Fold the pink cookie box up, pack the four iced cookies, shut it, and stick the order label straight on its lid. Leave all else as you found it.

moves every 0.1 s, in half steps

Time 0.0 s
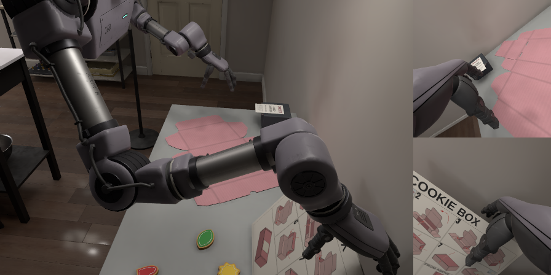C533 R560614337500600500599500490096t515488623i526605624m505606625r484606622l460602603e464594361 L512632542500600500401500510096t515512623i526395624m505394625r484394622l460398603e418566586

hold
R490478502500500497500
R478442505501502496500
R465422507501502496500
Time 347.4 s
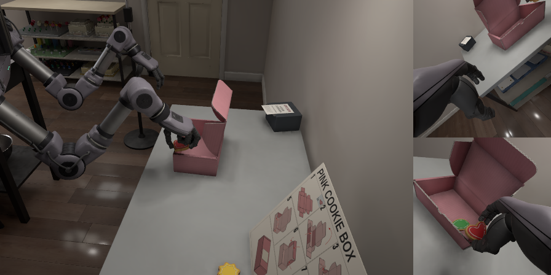C533 R482646466499600507598500520046t515516624i523577626m505578625r488542558l473539553e397651444 L439643567500600500402500522070t515496624i524411625m505411625r489460566l473462559e367645539

R529498577497466497500
R530502576494466498500
R531506577494464498500
R531508577495464496500
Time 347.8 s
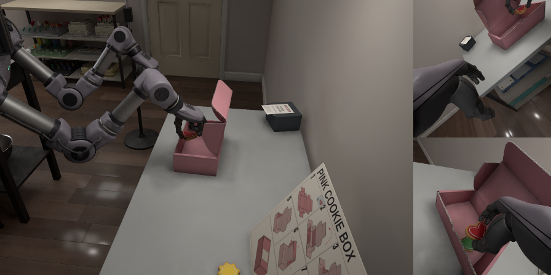C533 R488647482499600503589499546046t515516624i523577626m505578625r488542558l473539553e402645457 L439643568500600500402500522070t515496624i524411625m505411625r489460566l473462559e367645539

R530512576495466496500
R525518569496468499500
R516534543497480500500
R505550512
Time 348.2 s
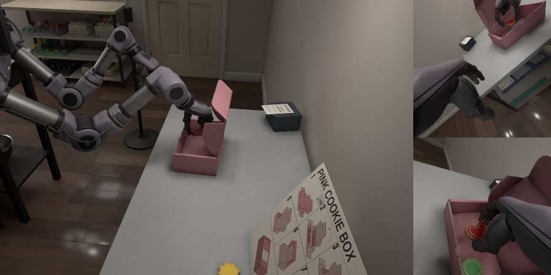C533 R493653494499600500579500561046t515516624i523577626m505578625r488542558l473539553e405639464 L440643568500600500402500522070t515496624i524411625m505411625r489460566l473462559e367645539

R497560497
R498560496
R501558498
R501554498
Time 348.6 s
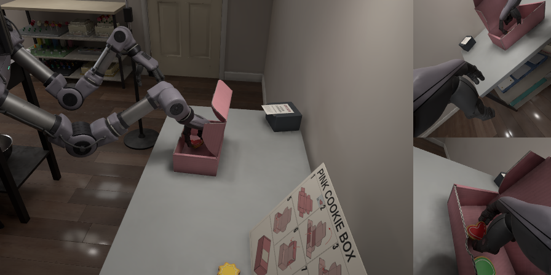C533 R493666494499600500579500561046t515516624i523577626m505578625r488542558l473539553e401643462 L440643568500600500402500522070t515496624i524411625m505411625r489460566l473462559e367645539

R500538500
R500520500t500504500i500498500m500498500l500501499
Rt500501500i500499500m500499500l500501500
Rt500499500i500501500m500501500l500499500
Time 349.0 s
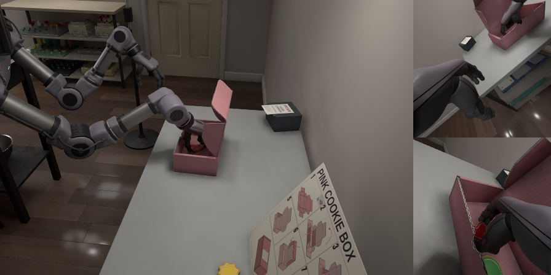C533 R493670494500600500579500561047t515515624i523577626m505578625r488542558l472539553e400644462 L440643568500600500402500522070t515496624i524411625m505411625r489460566l473462559e367645539

Rl500499501
Ri500502500m500501500
Rt500499500m500501500
Rt500497500i500504500m500503500
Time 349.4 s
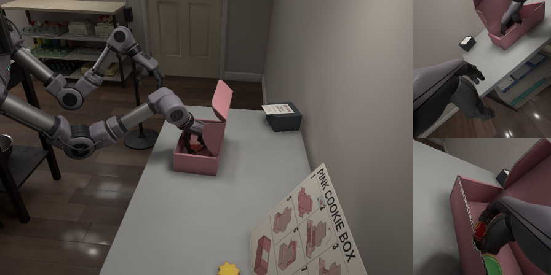C533 R493670494500600500579500561050t515514624i523579626m505579625r488542558l473538554e400644461 L439643567500600500402500522070t515496624i524411625m505411625r489460566l473462559e367645539

Ri500505500m500504500
Rt500497500m500502500
Ri500503500
Ri500501500
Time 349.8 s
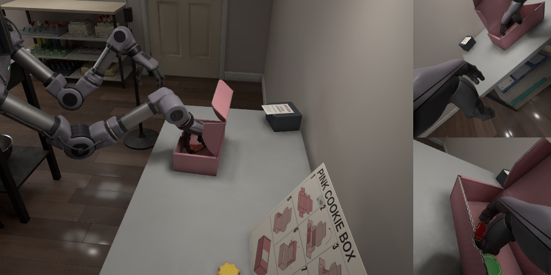C533 R493670494500600500579500561056t515511624i524583626m505582625r488542558l473538554e400644461 L439643567500600500402500522070t515496624i524411625m505411625r489460566l473462559e367645539

Ri500499500
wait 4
R498500499r500499503l500500502
Rr500499505l500499504
Rm500501500r500499505l500499504
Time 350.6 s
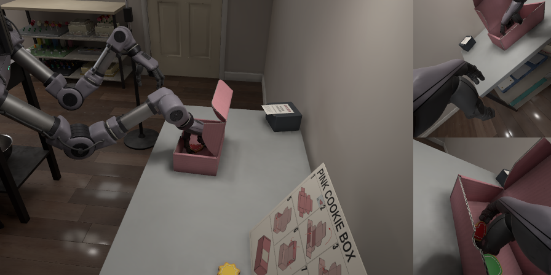C533 R492670494500600500579500561056t514511624i524583626m505582625r489541562l473538557e400645461 L439643567500600500402500522070t515496624i524411625m505411625r489460566l473462559e367645539

R501500498r500499504
hold
Rl500500501
hold
R500498500
R500488500
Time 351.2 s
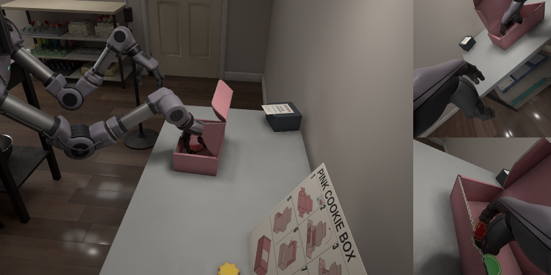C533 R492670494500600500579500561057t514511624i524583626m505583625r489540565l473537559e400645461 L439643567500600500402500522070t515496624i524411625m505411625r489460566l473462559e367645539

R500474500r500500501
R500454500
R500434500
R500424500l500500501
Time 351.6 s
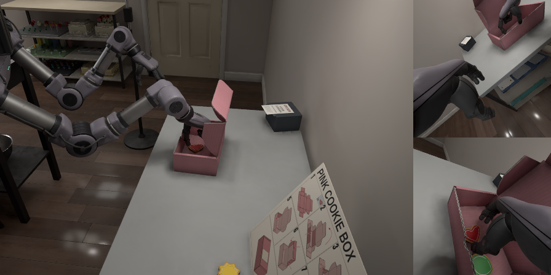C533 R492660493500600500579500561057t514511624i524583626m505583625r489540566l473537559e402642462 L439643567500600500402500522070t515496624i524411625m505411625r489460566l473462559e367645539

R497428495500502500500t501498500i500502500m500502500
R479450461501512498500t501495500i500505500m500505500
R460474421503524497500t500494500i501505500m500505500
R450488405503530497500t500496500
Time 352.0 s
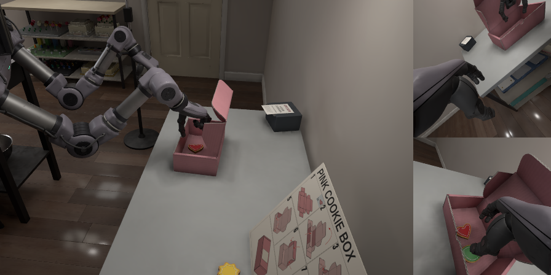C533 R488648485502600501585498553065t515507624i524587626m505587625r489540566l473537560e401644459 L440643568500600500402500522070t515496624i524411625m505411625r489460566l473462559e367645539

R456492407501532498500
R465494409500532500500
R470498412502532501500
R481504415500530503500
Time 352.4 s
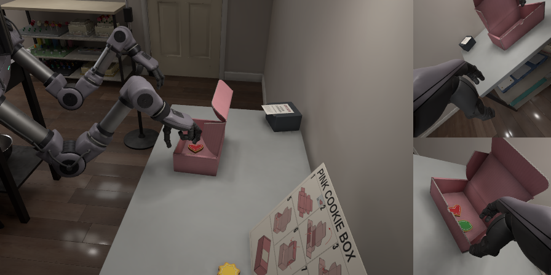C533 R480647465503600502595496531067t515506624i524588626m505588625r489540566l473537560e396652445 L440643568500600500402500522070t515496624i524411625m505411625r489460566l473462559e367645539

R494510421499528504500
R509514416498532506500
R521516410496534507500
R532518407496534507500
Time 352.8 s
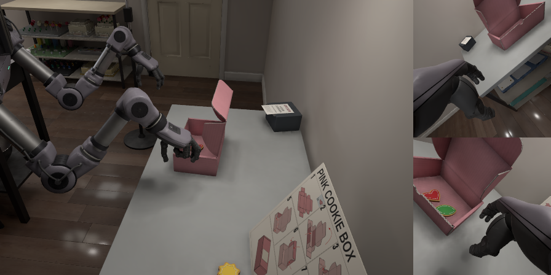C533 R481650447500600501600500508067t515506624i524588626m505588625r489540566l473537560e396652429 L439643568500600500402500522070t515496624i524411625m505411625r489460566l473462559e367645539

R539520405496534505500
R544518409497534503500
R546518410497532503500
R547514408496530502500
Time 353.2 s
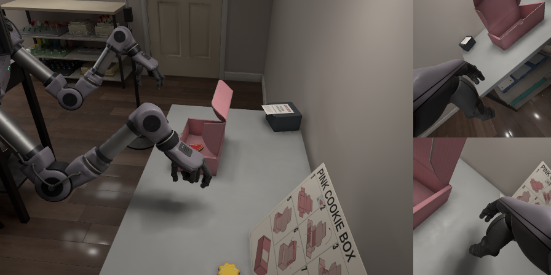C533 R491654426496600500598504482067t515506624i524588626m505588625r489540566l473537560e400646416 L439643568500600500402500522070t515496624i524411625m505411625r489460566l473462559e366645539

R546512410497530500500
R544510409498530499500
R542508407498528499500
R542506407498528496500
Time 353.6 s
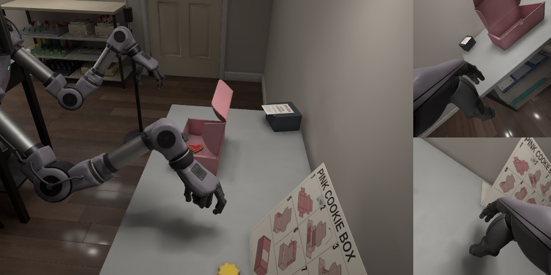C533 R501656405495600500592505461067t515506624i524588626m505588625r489540566l473537560e405639409 L439643567500600500402500522070t515496624i524411625m505411625r489460566l473462559e366645539

R542506405498530496500
R539506405498530496500
R537506405498528496500
R535508404498528496500
